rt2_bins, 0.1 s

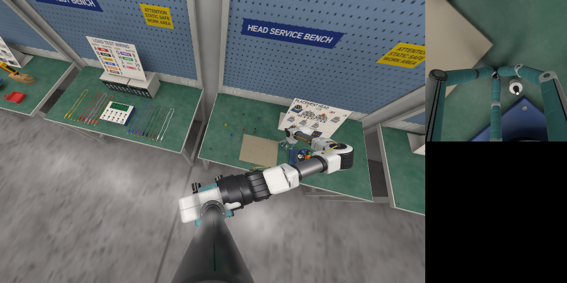R 263 -716 13, 0 0 -100, -29 -96 0, 8, tips 0 -11 199, 8 5 199, -9 5 199. Base. Camera 28 -29 1180, 35 -9 -93, -26 -96 -1

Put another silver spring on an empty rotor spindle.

0 128 128 136 127 129 130 255 128 128 128 128 128 128 128 128 128 128 128 128
